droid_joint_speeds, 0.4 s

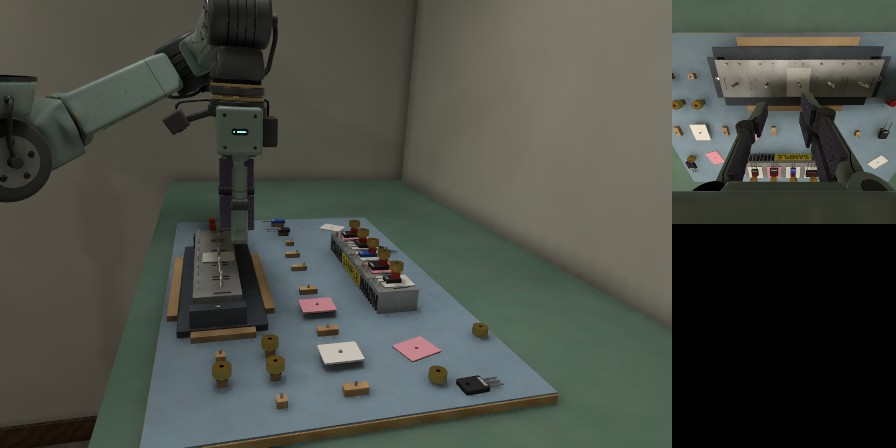R joints -24 110 68 125 60 95 95, 469 -246 108, -1 0 -100, 38 93 0, 42. Torso joints 570. Base. Camera 214 -783 292, 58 76 -29, 80 -60 5

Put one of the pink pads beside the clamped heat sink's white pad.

[0.53, -0.07, 0.47, -0.53, 0.33, -0.12, 0.13, 0.65, 0.000, 0.000, 0.000, 0.000]
